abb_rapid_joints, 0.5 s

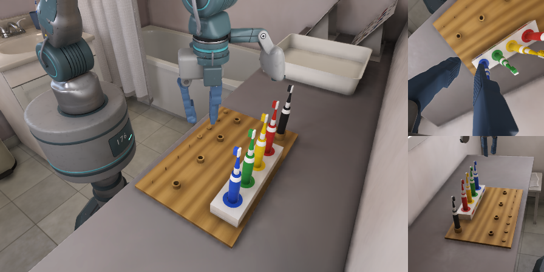R joints 19 22 92 1 66 50, 554 -174 293, 0 1 -100, 93 36 1, 29. Torso joints 189. Camera 666 -603 616, -21 73 -65, 96 28 0
MoveAbsJ [18.6,22.0,91.6,0.5,66.2,50.0], vmax, fine, tool0;
g_MoveTo 29.2;
Set_torso [188.8];

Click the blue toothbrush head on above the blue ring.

Stop;
